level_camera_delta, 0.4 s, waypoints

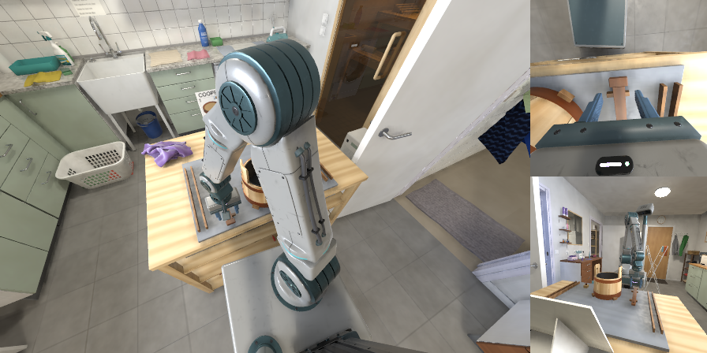R -144 624 321, 0 100 0, -91 0 -42, 58. Base. Head -18 51. Camera 1548, 0 78 63, 100 0 0

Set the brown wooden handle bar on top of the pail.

R508534481 B500500500
